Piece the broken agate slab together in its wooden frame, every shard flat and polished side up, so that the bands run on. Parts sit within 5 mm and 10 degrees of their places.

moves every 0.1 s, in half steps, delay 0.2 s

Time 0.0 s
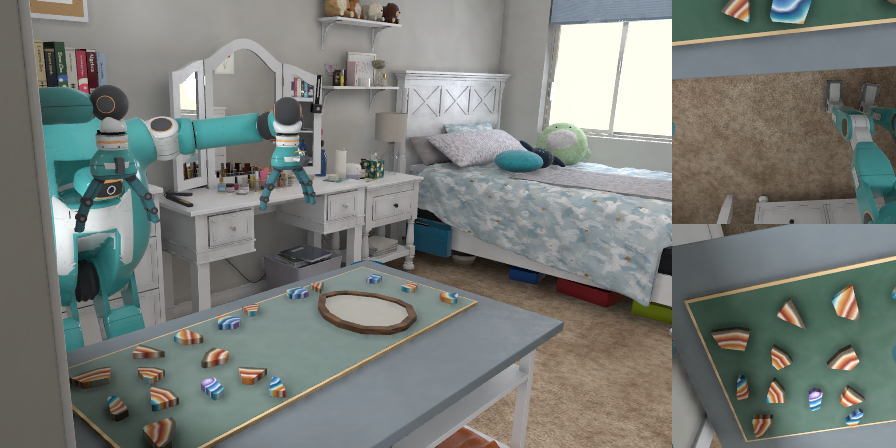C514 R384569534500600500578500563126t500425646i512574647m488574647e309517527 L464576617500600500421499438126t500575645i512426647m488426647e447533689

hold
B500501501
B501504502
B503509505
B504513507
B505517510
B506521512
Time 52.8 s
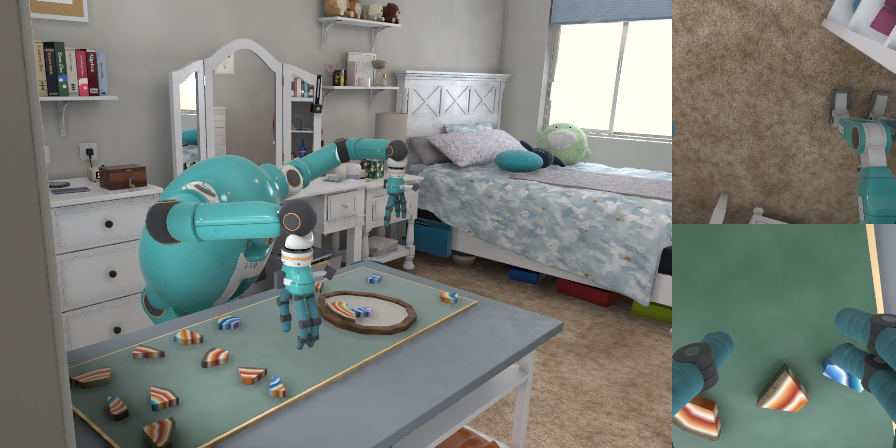C514 R476619506499600501549501413059t500461646i512537647m488537647e409570536 L547613726500600500457500410126t500575645i512426647m488426647e502562785

R486500448498524500500
R494500474498512500500
hold
hold
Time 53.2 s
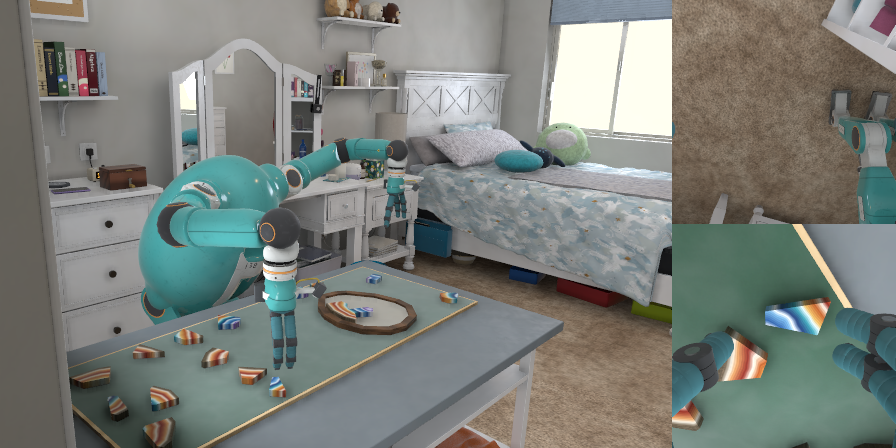C514 R471619489500600501524501403059t500461646i512537647m488537647e415572537 L547613726500600500457500410126t500575645i512426647m488426647e502562785

hold
R500516500498508500500t500499500i500501500m500502500
R498534498500516498500
R496550498500520498500
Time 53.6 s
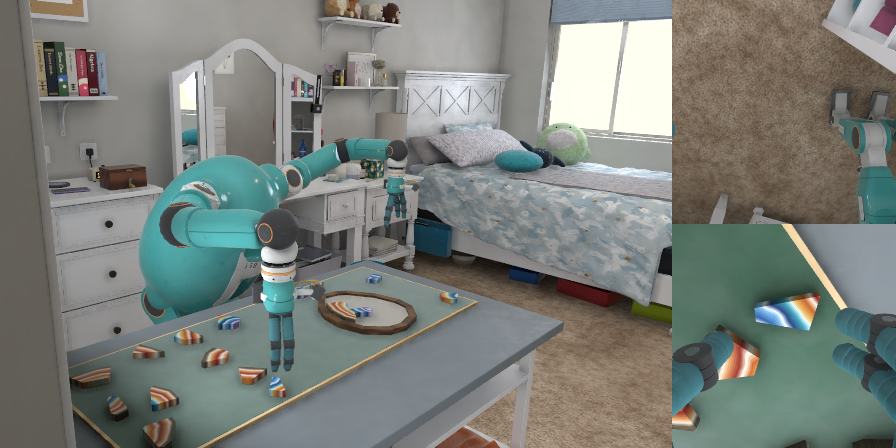C514 R471619488500600500522500402059t500461646i512537647m488537647e416572537 L547613726500600500457500410126t500575645i512426647m488426647e502562785

R496558498500520498500e486514496
R496550500500512500500e490508498
R498534500
R500516500
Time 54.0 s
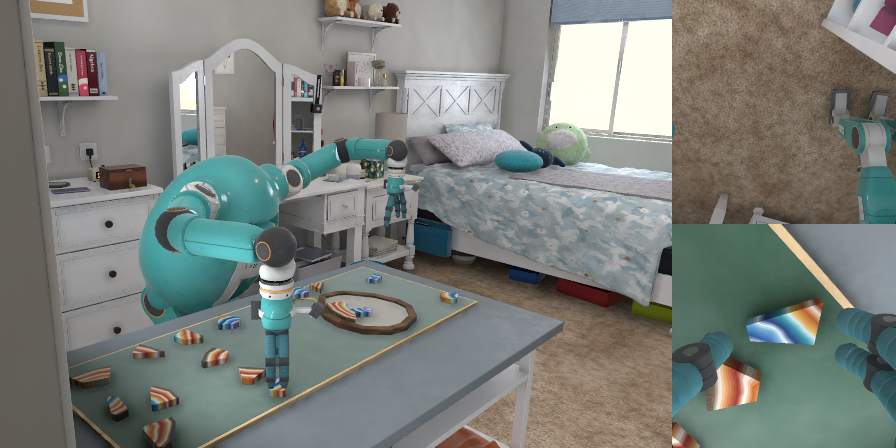C514 R470628487501600500509500400061t500461646i512538647m488539647e413575536 L547613726500600500457500410126t500575645i512426647m488426647e502562785

hold
hold
hold
Rt500505500i500495500m500495500
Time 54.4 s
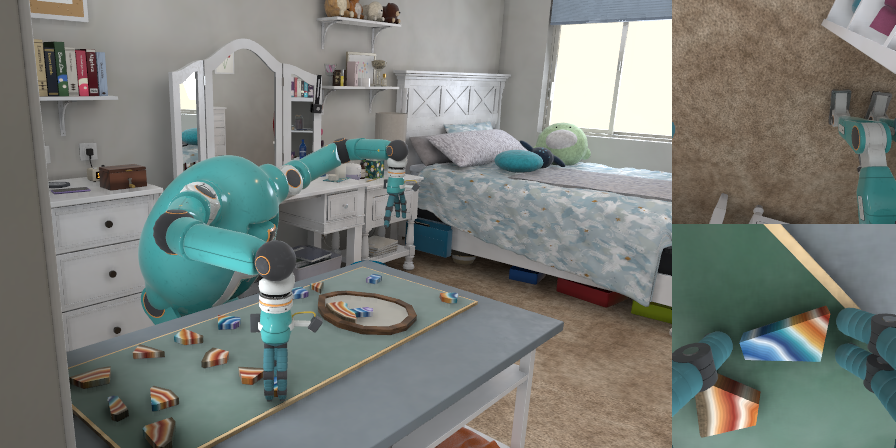C514 R470633487501600500507500400061t500461646i512538647m488539647e413576536 L547613726500600500457500410126t500575645i512426647m488426647e502562785

hold
Rt500505500i500495500m500495500
Rt500505500i500495500m500495500
Rt500505500i500494500m500495500
Rt500505500i500494500m500495500
Rt500499500i500499500m500495500
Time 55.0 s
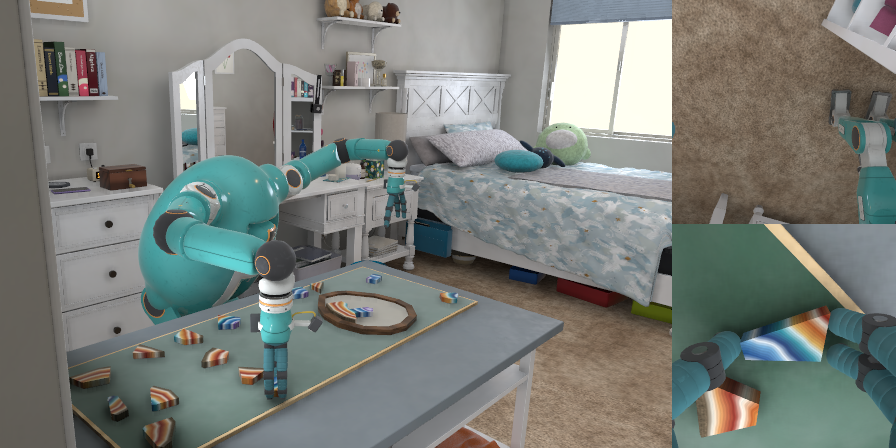C514 R470633487501600500507500400049t500467646i512532647m488533647e413576536 L547613726500600500457500410126t500575645i512426647m488426647e502562785

Rt500499500m500494500
Rt500502499i500498499m500499499
Rt500508499i500495499m500498499
Rt500512497i500492498m500495498
Rt500514497i500490498m500492498
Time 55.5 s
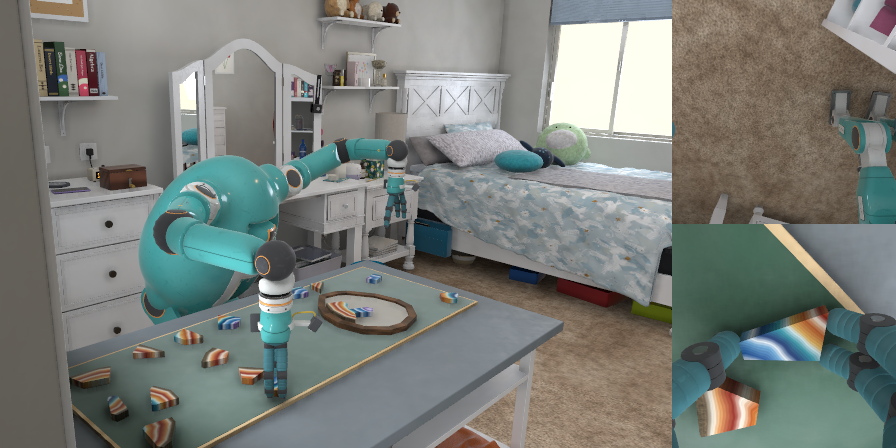C514 R470633487501600500507500400047t500466646i512531647m488528647e413576536 L547613726500600500457500410126t500575645i512426647m488426647e502562785

Rt500512497
hold
hold
R502474502500502500500
R506452512500506500500
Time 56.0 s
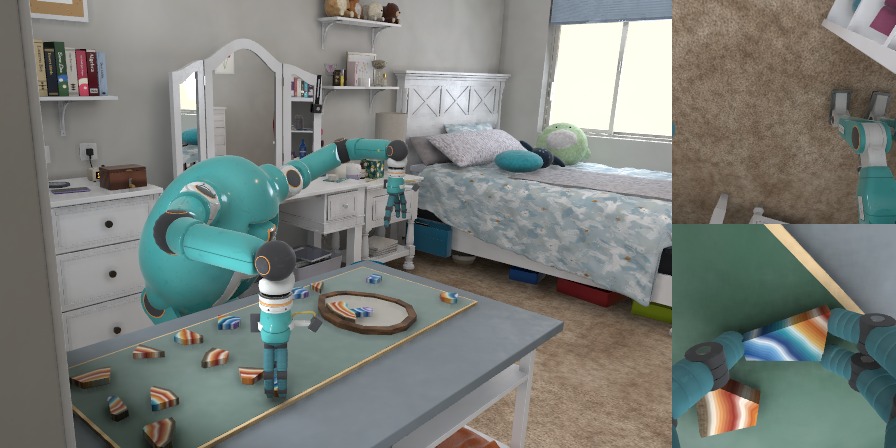C514 R470633487501600500507500400044t500469645i512531647m488528646e413576536 L547613726500600500457500410126t500575645i512426647m488426647e502562785

R528452546500524502500
R551472584498544506500
R567488609498554508500
R567496615498558510500
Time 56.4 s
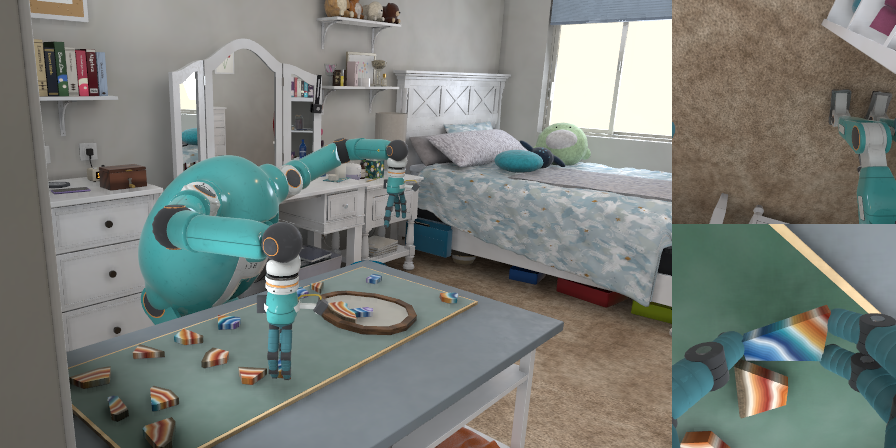C514 R474625494499600500495500400044t500469645i512531647m488528646e412573536 L547612726500600500457500410126t500575645i512426647m488426647e502562785

R569498617498560508500
R569500617496560508500
R569500615494560508500
R569502615494560508500
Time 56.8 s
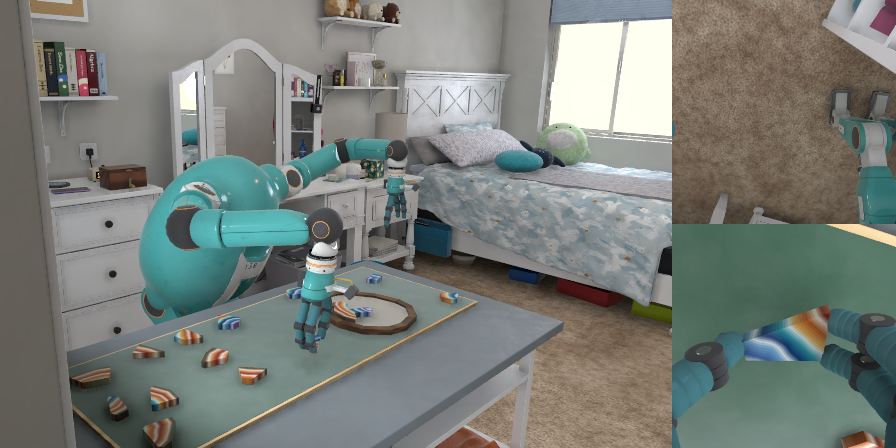C514 R488624519493600499455496411044t500469645i512531647m488528646e419573537 L547613726500600500457500410126t500575645i512426647m488426647e502562785

R569502615494560508500
R567500615492560508500e586492537
R567500613492560508500e586478545
R563498606492556506500e582472549
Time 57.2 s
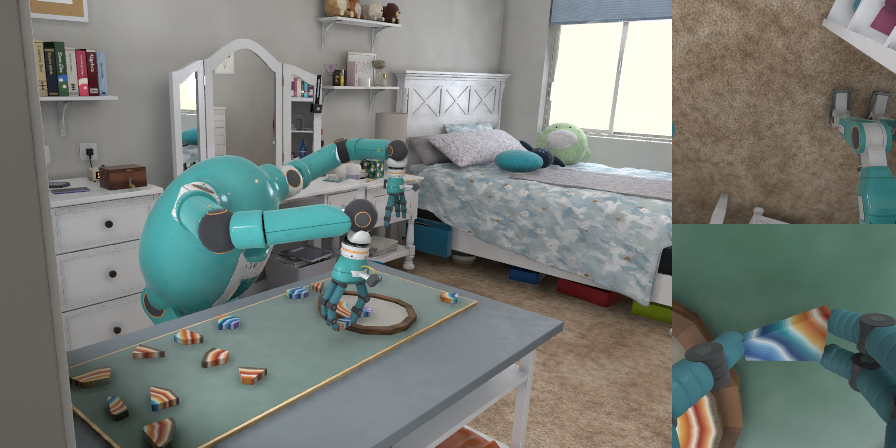C514 R503624543486599498422488439044t500469645i512531647m488528646e434576542 L547613726500600500457500410126t500575645i512426647m488426647e502562785

R549502584492544504500
R534500556494530502500
R516498526498516502500
R506500508
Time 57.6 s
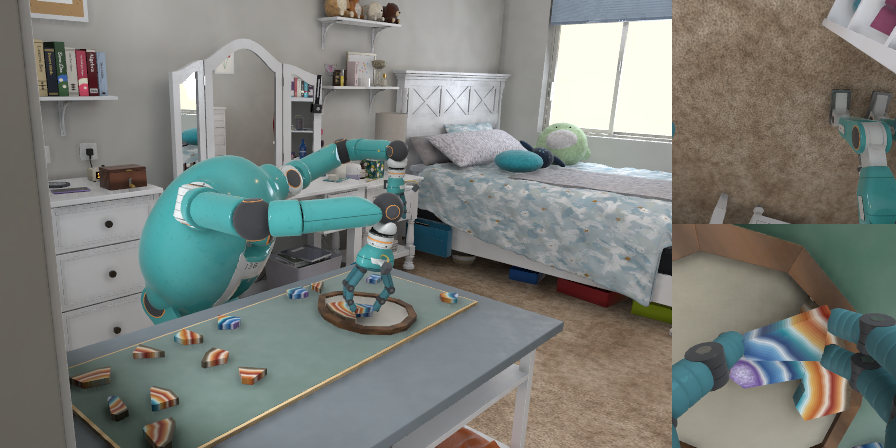C514 R515624563481598498406481471044t500469645i512531647m488528646e451572551 L547613726500600500457500410126t500575645i512426647m488426647e502563785

hold
hold
R500504500496500498500
R500508500492500498500
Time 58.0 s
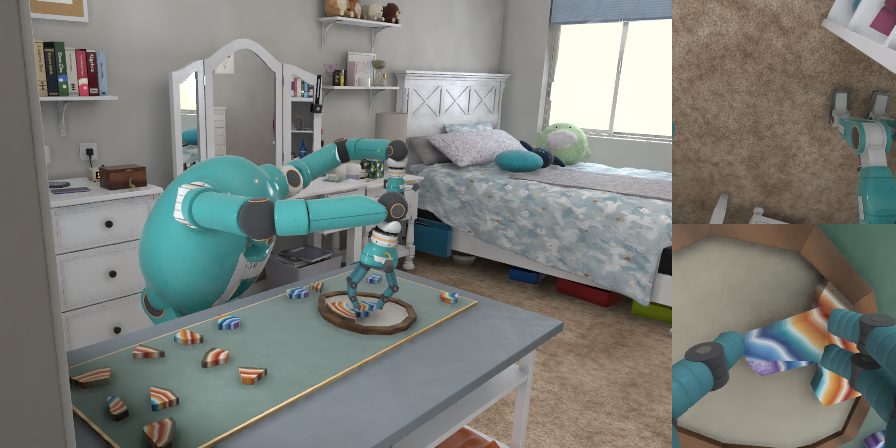C514 R516624565480598498405480475044t500469645i512531647m488528646e454572553 L547613726500600500457500410126t500575645i512426647m488426647e502562785

R500514500494500500500
R500518500
R500520500
R500516500
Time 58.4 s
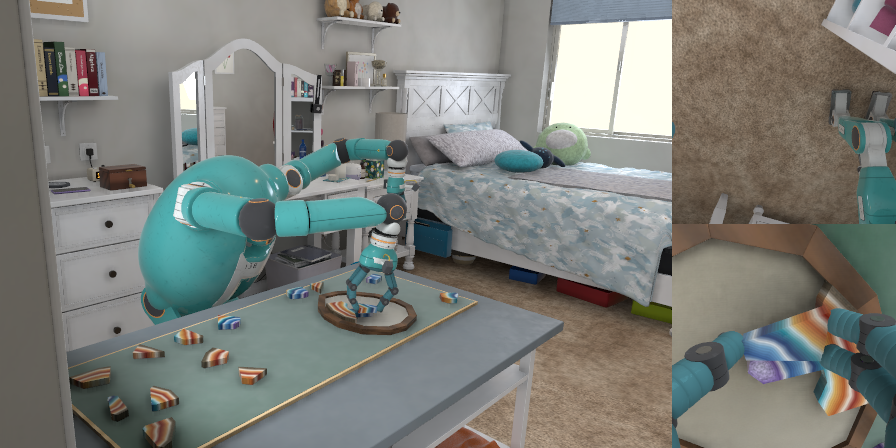C514 R516626565481598495405480476044t500469645i512531647m488528646e454572553 L547613726500600500457500410126t500575645i512426647m488426647e502562785

R498510502
R496504504
hold
R498500502
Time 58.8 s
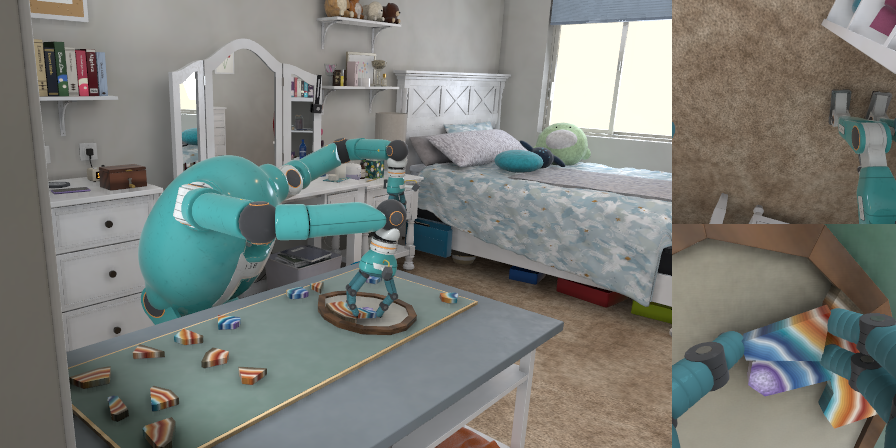C514 R516629566480598495405480476044t500469645i512531647m488528646e454574553 L547613726500600500457500410126t500575645i512426647m488426647e502562785

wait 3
Rt500506499i500495499m500496499
Rt500501500i500499500m500499500
Rt500498500i500502500m500502500
Rt500497500i500503500m500503500
Rt500497500i500503500m500503500
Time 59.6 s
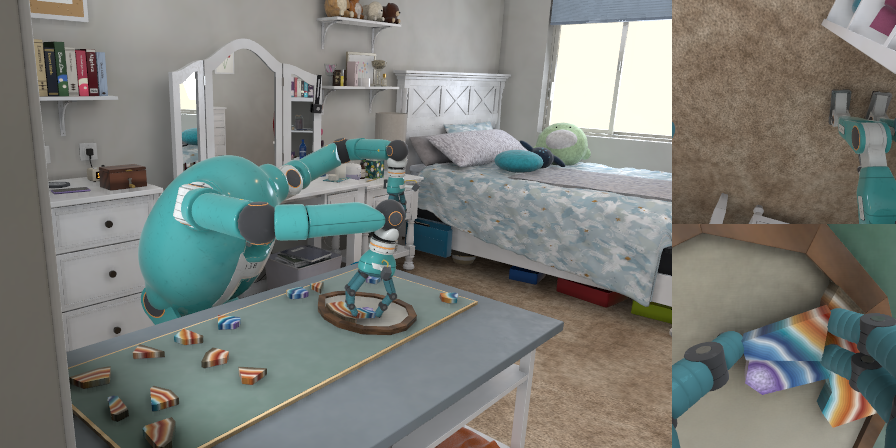C514 R515629566481598495405480476045t500468646i512532647m488529646e454574553 L547613726500600500457500410126t500575645i512426647m488426647e502562785

Rt500498500m500503500
Rt500499500i500501500m500503500
hold
hold
hold
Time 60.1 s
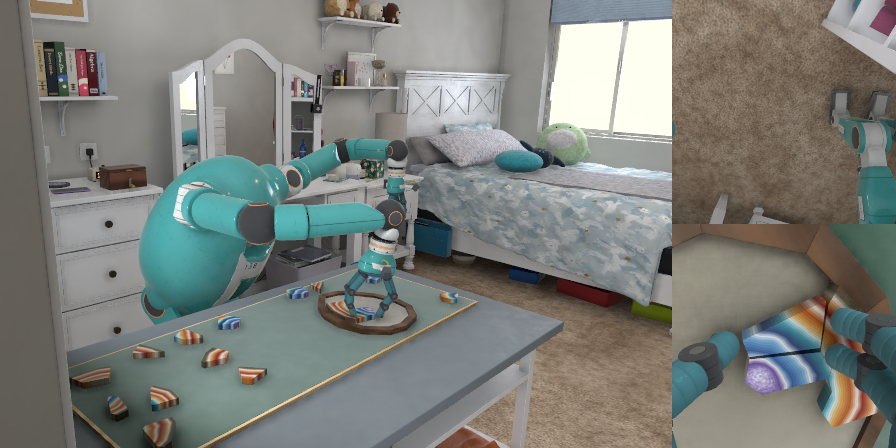C514 R515629566481598495405480476052t500465646i512535647m488533646e454574553 L547613726500600500457500410126t500575645i512426647m488426647e502562785

R500494500
R500486500
R500480500
R500478500
R500484500
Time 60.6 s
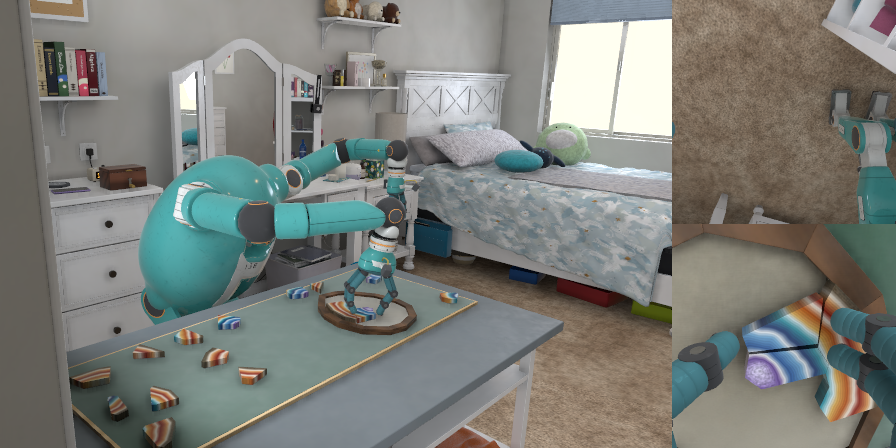C514 R516627566481598495405480476052t500465646i512535647m488534646e454574553 L547613726500600500457500410126t500575645i512426647m488426647e502562785

R500492500
hold
hold
hold
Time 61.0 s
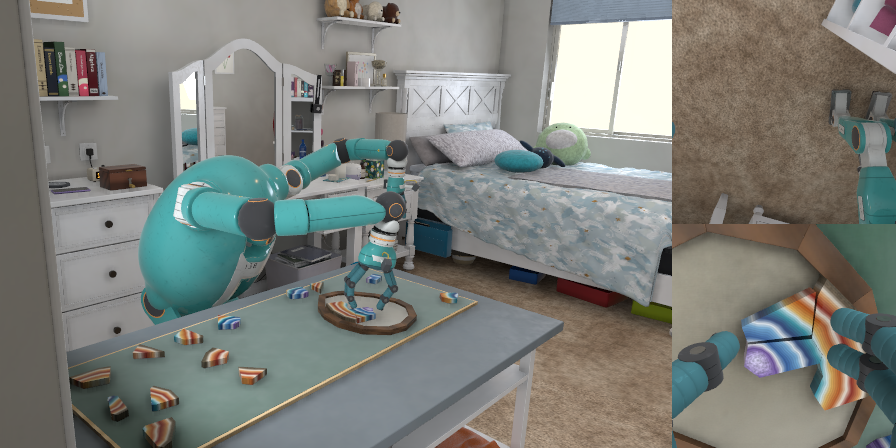C514 R515625566481598495405480476052t500465646i512535647m488534646e454572553 L547613726500600500457500410126t500575645i512426647m488426647e502562785

R490480490498508498500t500499500m500501500e486480492
R478464476496520498500e474462486
R454468446494542494500e444470466
R433482419492562490500e416480451
R419496403490576490500
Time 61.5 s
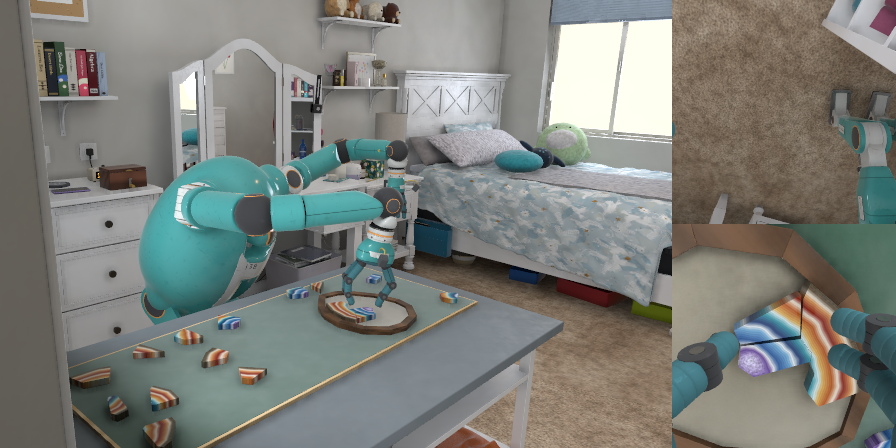C514 R513621564481598494403480483053t500464646i512535647m488534646e451568552 L547613726500600500457500410126t500575645i512426647m488426647e502562785

R417498401490578490500
R415500401492578490500
R417500401492578490500
R417500401494580490500
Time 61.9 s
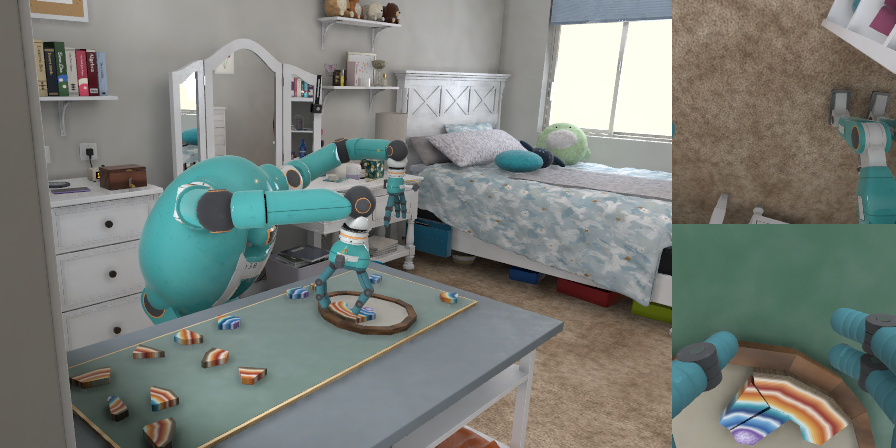C514 R498619545486599496407488534053t500464646i512535647m488534646e431565541 L547613726500600500457500410126t500575645i512426647m488426647e502562785

R417500401496580490500
R417500401496580490500
R417500401496578492500
R417498403498576492500
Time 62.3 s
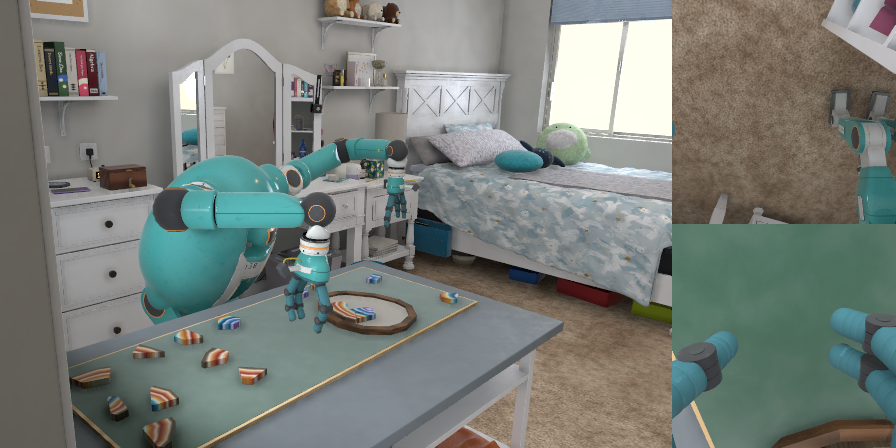C514 R480619524492600498441497581053t500464646i512535647m488534646e410564537 L547613726500600500457499410126t500575645i512426647m488426647e502562785

R423498409500572492500
R441500430500558494500
R460500452500540498500
R478500474500520500500
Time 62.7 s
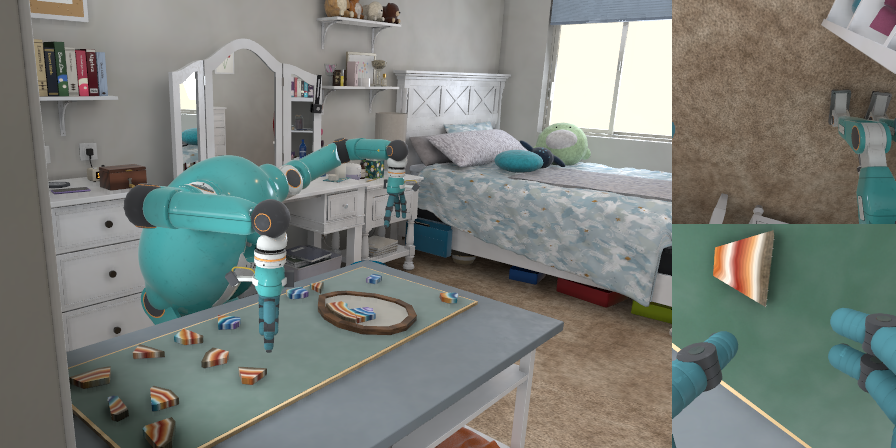C514 R462618503498600500494500600053t500464646i512535647m488534646e397562538 L547613726500600500457500410126t500575645i512426647m488426647e502562785

hold
hold
hold
R500516502
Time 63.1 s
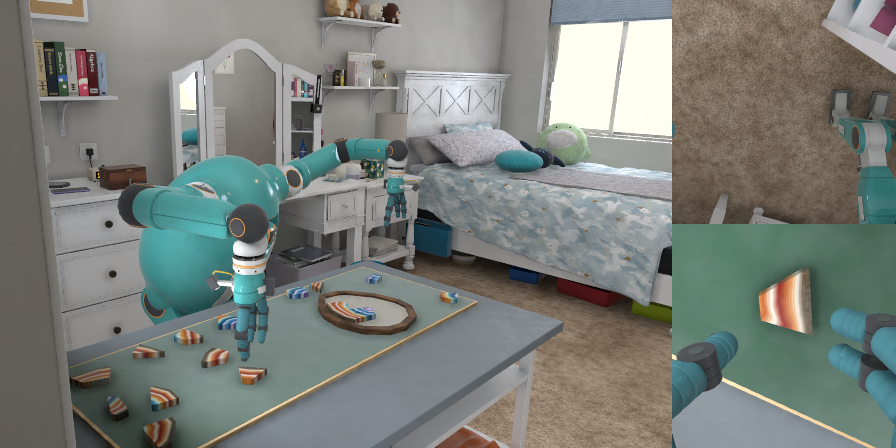C514 R457619497500600501513499599054t500464646i512535647m488534646e395562538 L547613726500600500457500410126t500575645i512426647m488426647e502562785

R500534502498498498500
R496552502498496498500
R496558502
R498550502500498500500
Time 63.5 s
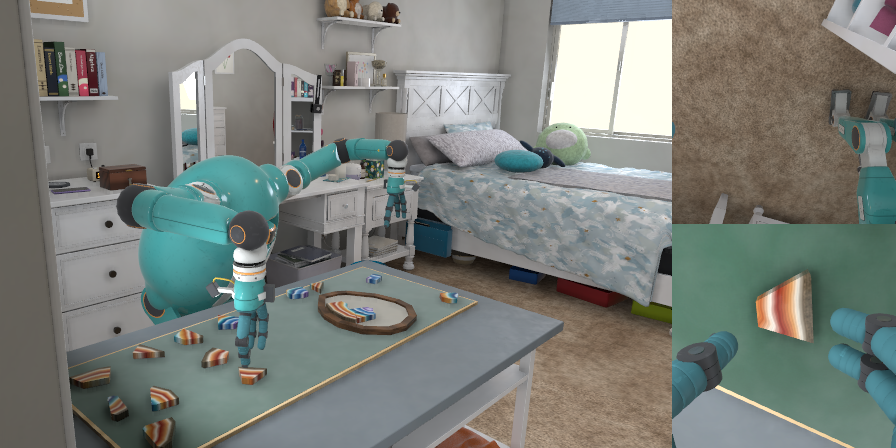C514 R457623497500600500512500599054t500464646i512535647m488534646e394563538 L547613726500600500457500410126t500575645i512426647m488426647e502562785

R500534500
R500518500
hold
hold
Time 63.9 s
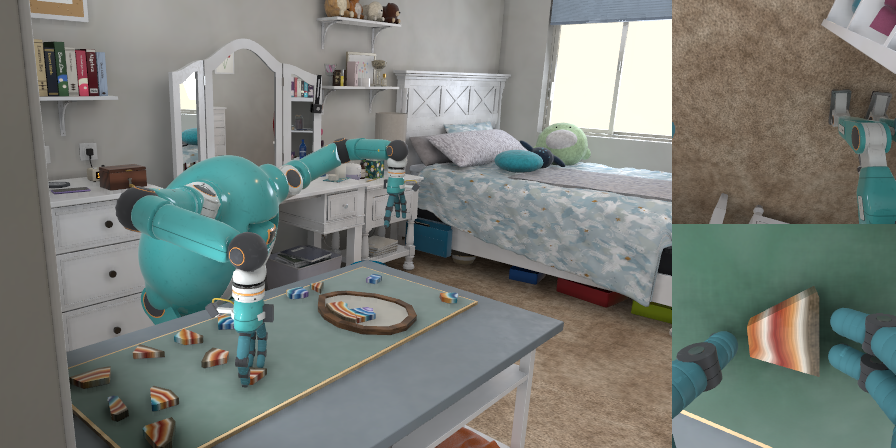C514 R456633497500600500510500599054t500464646i512535647m488534646e393564538 L547613726500600500457500410126t500575645i512426647m488426647e502562785

hold
Rt500505500i500495500m500495500
hold
Rt500505500i500494499
Rt500505500i500494499m500495500
Rt500505500i500494500m500495500
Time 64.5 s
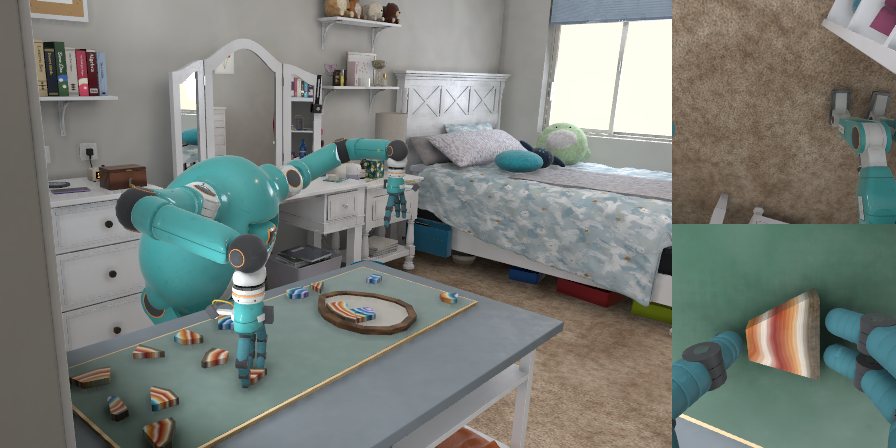C514 R456633497500600500510500599046t500468646i512531647m488531646e393564538 L547613726500600500457500410126t500575645i512426647m488426647e502562785

Rt500505500m500495500
Rt500501500i500499500m500499500
Rt500505498i500497499m500497499
Rt500510497i500494498m500494498
Rt500512497i500492498m500492498
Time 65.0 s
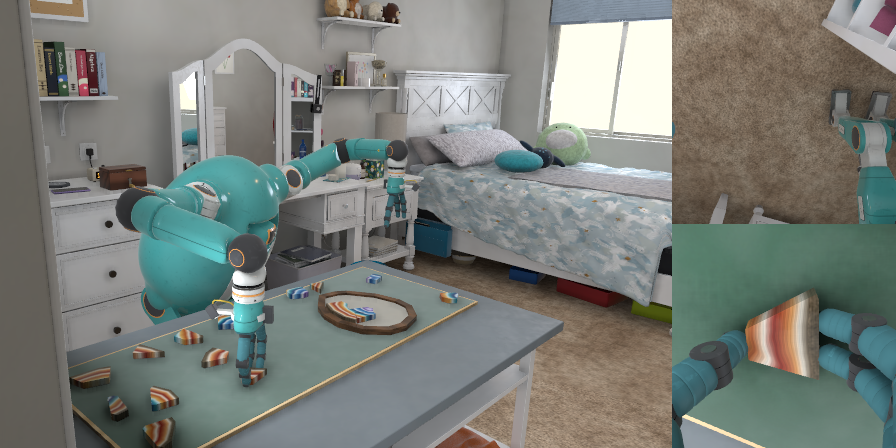C514 R456633497500600500510500599039t500471646i512527647m488528647e393564538 L547613726500600500457500410126t500575645i512426647m488426647e502562785

hold
Rt500511497i500491498m500491498
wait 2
R500474502
R504452510500494500500
R520456546500476500500
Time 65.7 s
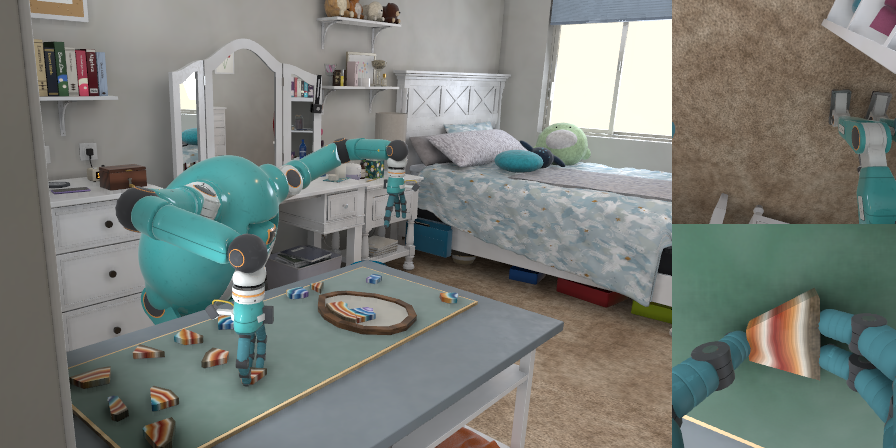C514 R456633497500600500510500599037t500472645i512526647m488527646e393564538 L547613726500600500457500410126t500575645i512426647m488426647e502562785

R537474586500456502500
R549488610500444504500
R553496616500440504500
R553500616502440504500e532500496
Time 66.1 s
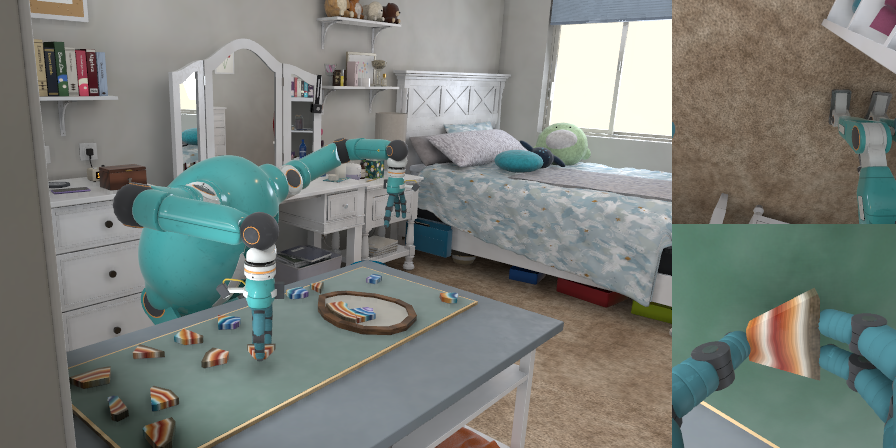C514 R462625510500600499488501599037t500472645i512526647m488527646e392562538 L547613726500600500457500410126t500575645i512426647m488426647e502562785

R551500616502440502500e540500496
R551500618502440502500e548504496
R551500618502440504500e560510496
R551500616504440504500e570512499
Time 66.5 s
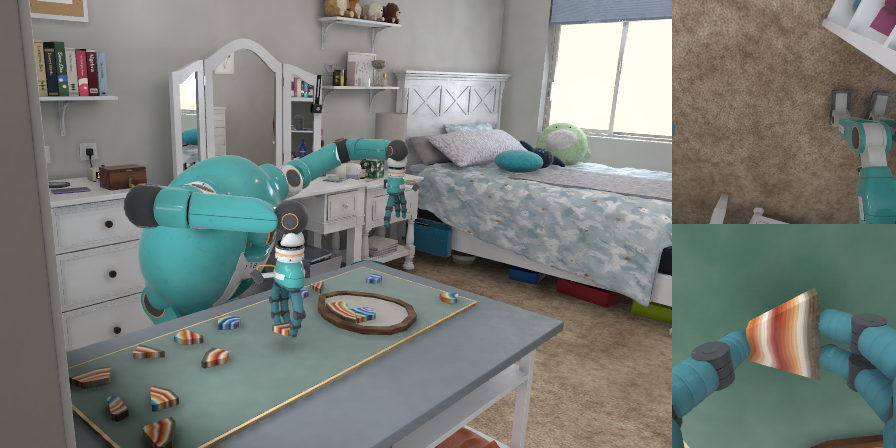C514 R473625535498600499446500584037t500472645i512526647m488527646e398562538 L547613726500600500457500410126t500575645i512426647m488426647e502562785

R553500616504440504500e578512503
R551500618504440504500e586510509
R551500618504440504500e596512517
R551500614504440504500e598514523
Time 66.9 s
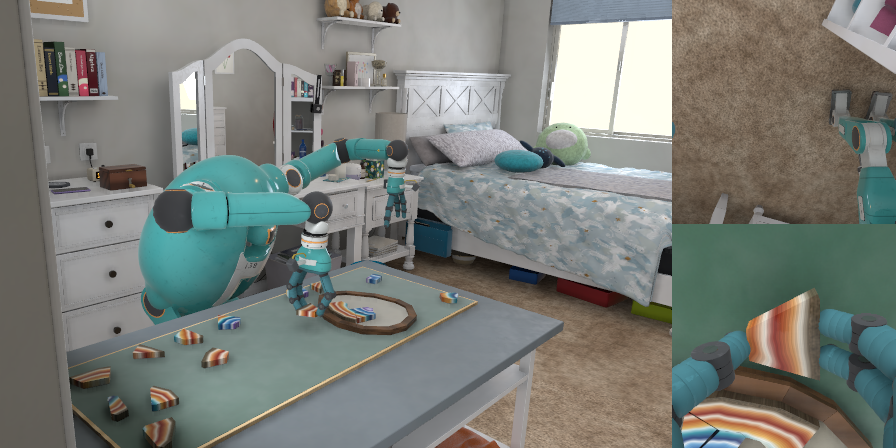C514 R484624560495600499415497552037t500472645i512526647m488527646e413565537 L547613726500600500457500410126t500575645i512426647m488426647e502562785

R547500608504444502500e594514529
R537502582502458502500e572508527
R524504556502472502500e550504520
R512502526502486500500
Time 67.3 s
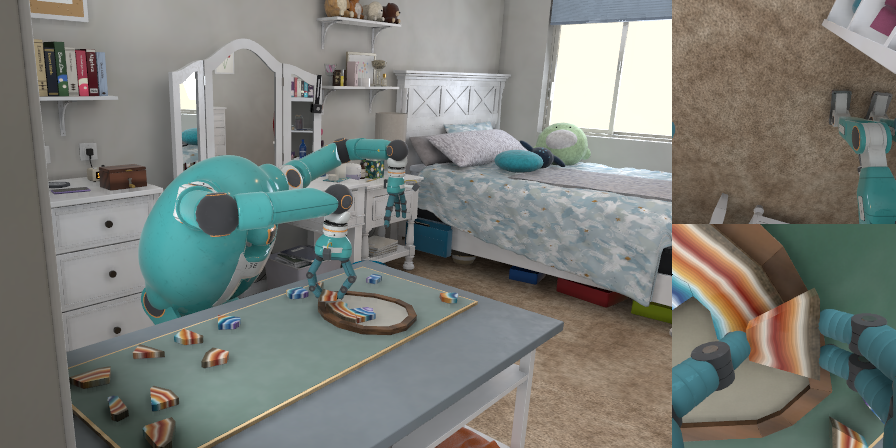C514 R494625584493600498401494512037t500472645i512526647m488527646e433567542 L547613726500600500457500410126t500575645i512426647m488426647e502562785

R504500508
hold
hold
R500502500
R500508500
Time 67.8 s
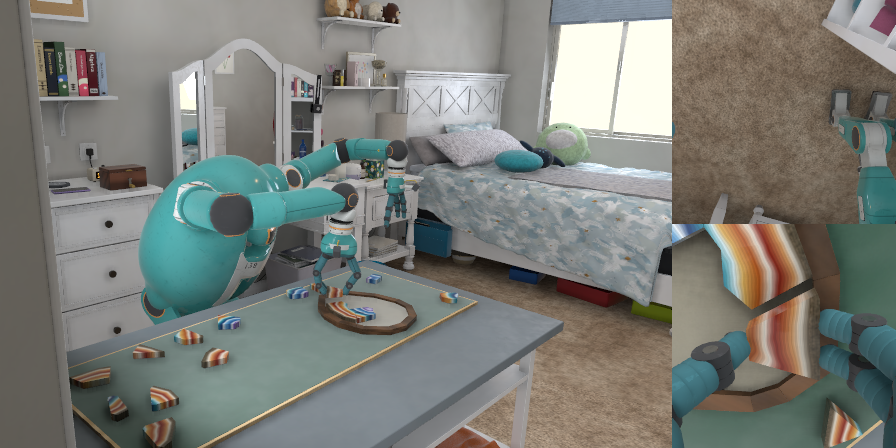C514 R496625589493600498400493503037t500472645i512526647m488527646e440568545 L547613726500600500457500410126t500575645i512426647m488426647e502562785

R500514498
R500518498
R500520500
R500518500
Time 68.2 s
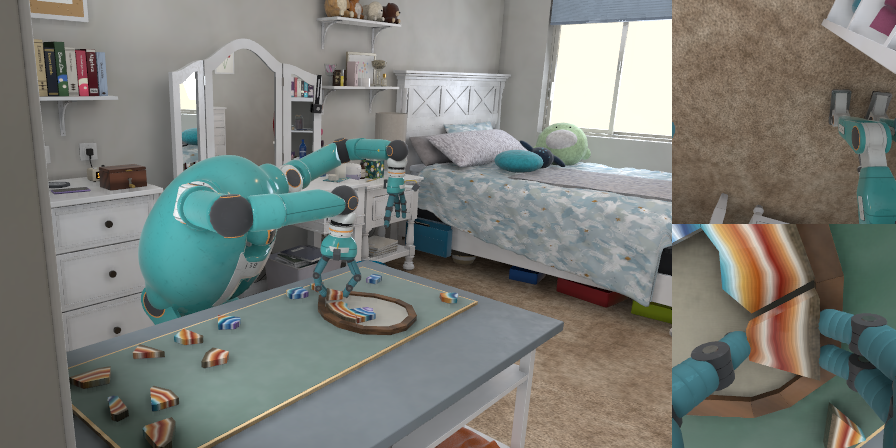C514 R496627589493600498400493503037t500472645i512526647m488527646e440569545 L547613726500600500457500410126t500575645i512426647m488426647e502562785

R498510498
R498504496
R498500496
R498500496
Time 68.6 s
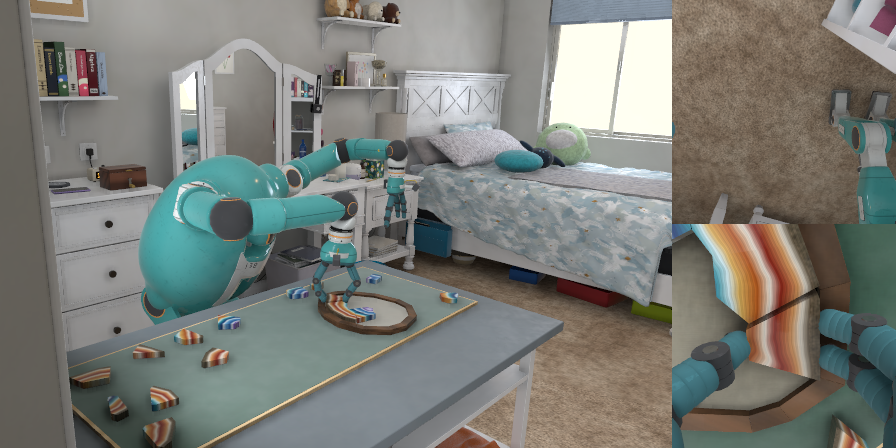C514 R496630589493600498400493503037t500472645i512526647m488527646e440570545 L547613726500600500457500410126t500575645i512426647m488426647e502562785

hold
hold
Rt500508498i500493498m500494499
Rt500503500i500498500m500498500
Rt500499500i500501500m500501500
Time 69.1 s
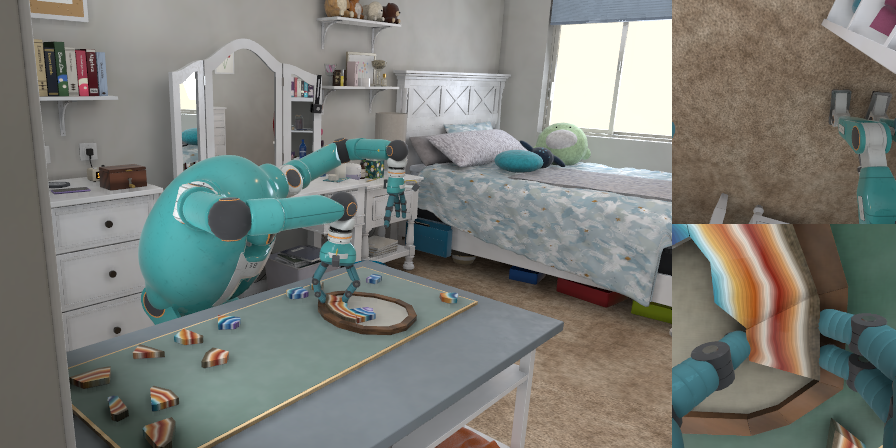C514 R496630588493600499400493503037t500472645i512526647m488527646e439570544 L547613726500600500457500410126t500575645i512426647m488426647e502562785

Rt500498500i500502500m500502500
Rt500497500i500503500m500503500
hold
Ri500502500m500501500
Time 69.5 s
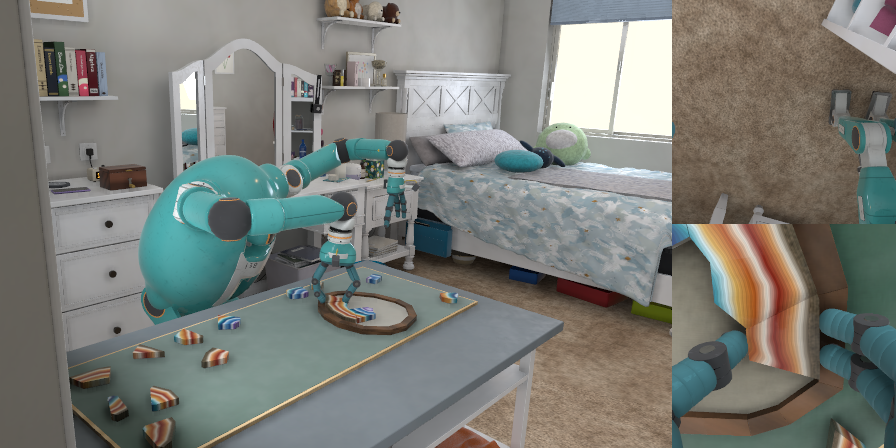C514 R496630588493600498400493503041t500470646i512528647m488529647e439570544 L547613726500600500457500410126t500575645i512426647m488426647e502562785

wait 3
R500498500
R500490500
R500482500
R500476500
R500474500
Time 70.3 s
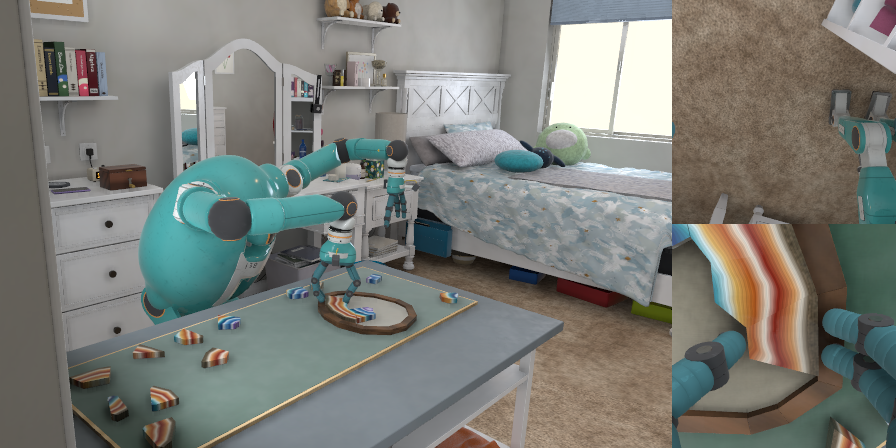C514 R496629588493600498400493503045t500469646i512530647m488530647e439570544 L547613726500600500457500410126t500575645i512426647m488426647e502562785

R500482500
hold
hold
R500500500
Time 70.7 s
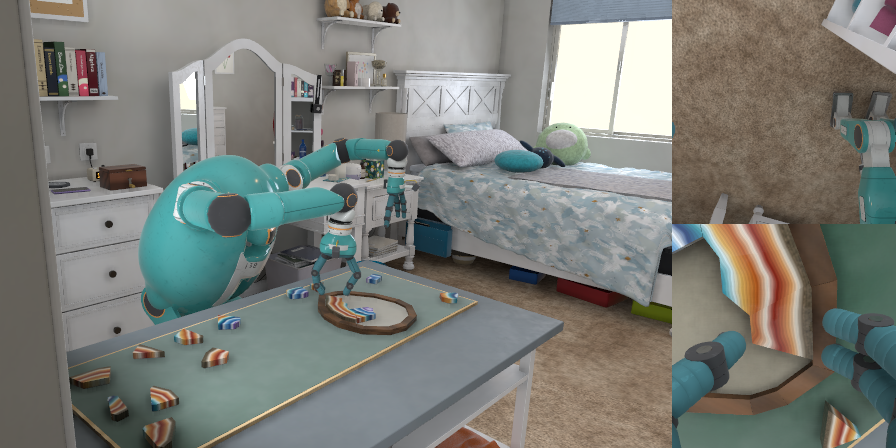C514 R496625588493600498400493503045t500469646i512530647m488530647e439568544 L547613726500600500457500410126t500575645i512426647m488426647e502562785

B499499500
B498495501
B495488502
B493482502
B493481502
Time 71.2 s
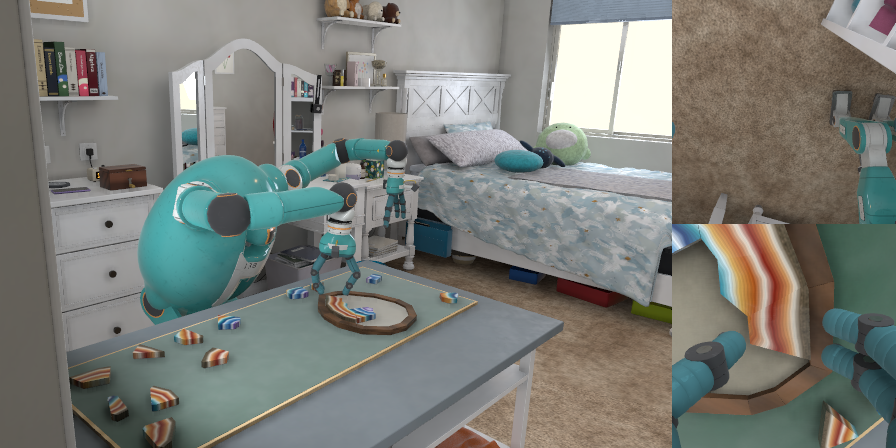C514 R495624587493600498400493503045t500469646i512530647m488530647e439568544 L546613726500600500458499409126t500575645i512426647m488426647e501562785

B496488502
hold
hold
hold
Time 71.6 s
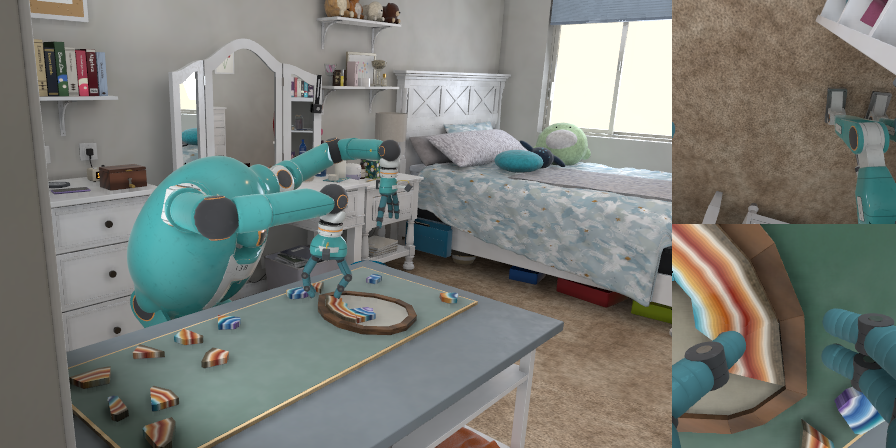C514 R490625582493600499400494502045t500469646i512530647m488530647e434568539 L540612721500600500458500409126t500575645i512426647m488426647e495562780

hold
hold
hold
hold
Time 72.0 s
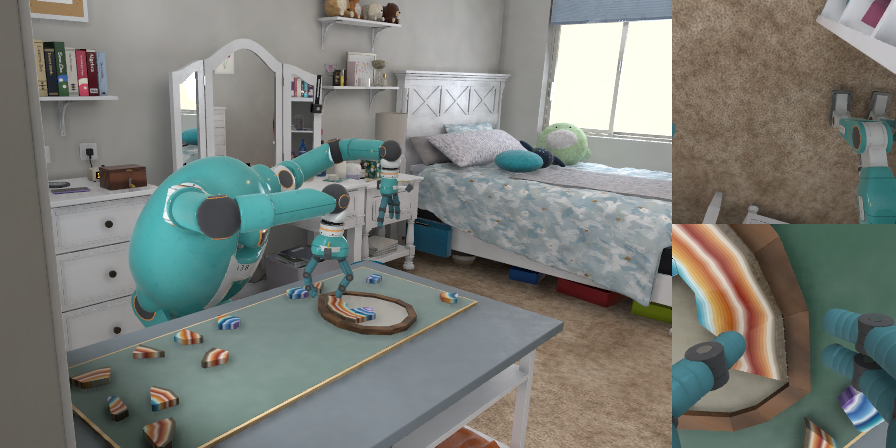C514 R491625583493600498400493502045t500469646i512530647m488530647e435568539 L541612721500600500458500409126t500575645i512426647m488426647e496562780

R492480490500506500500t500502500i500499500m500499500
R480464474500516500500t500506499i500496499m500496499
R458468444498536498500t500502500i500499500m500499500
R437484418496554498500t500505499i500495499m500496499
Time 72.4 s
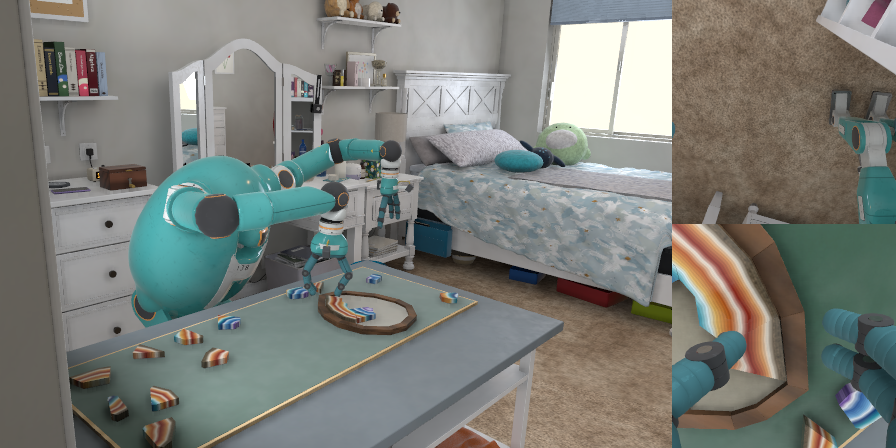C514 R490622582493600499400493505043t500469646i512530647m488530647e434567539 L541613721500600500458500409126t500575645i512426647m488426647e496562780

R425494403496562498500t500501500i500498500m500498500
R423498399496564498500t500503500i500498500
R423500397496566498500t500499501
R421500397498566498500t500499500
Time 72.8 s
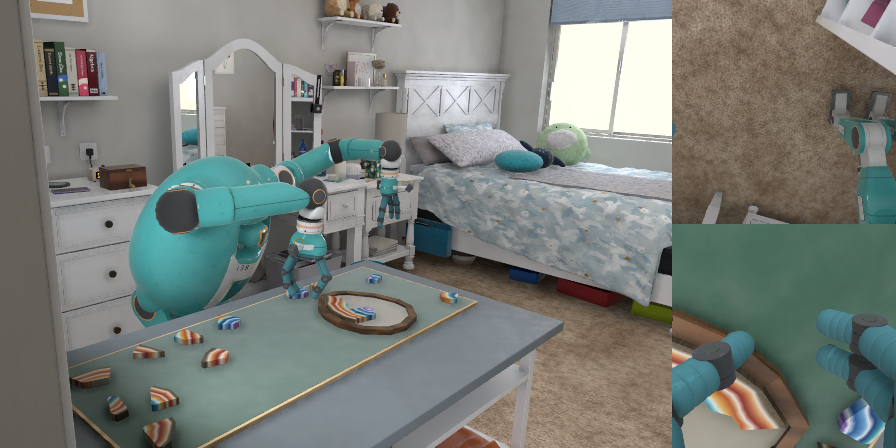C514 R477619564495600499410496543036t500474645i512526646m488527646e415564533 L541613721500600500458500409126t500575645i512426647m488426647e495562780

R423500399498566498500t500499500
R423500399496566498500
R423500397496564500500
R423500397498564498500
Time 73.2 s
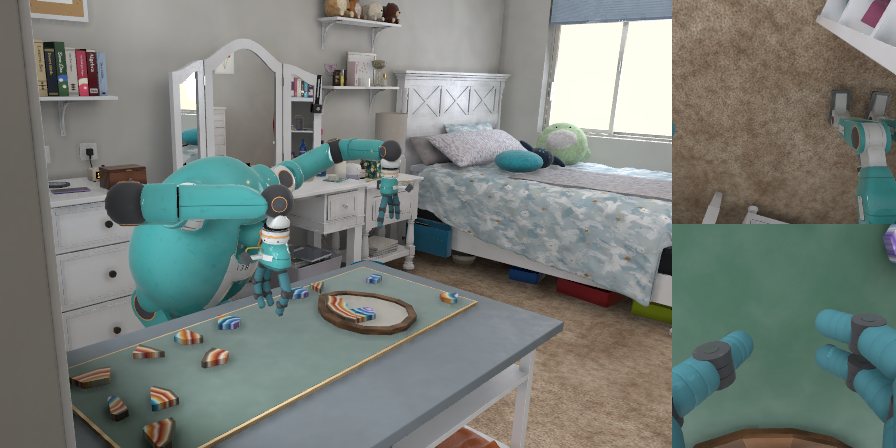C514 R460619542496600499441498581036t500473645i512526646m488526646e390560533 L541613721500600500458499409126t500575645i512426647m488426647e495562780

R423500399498564498500
R423500399498566498500e446490522
R423500399498566498500e458496518
R423498399498564498500
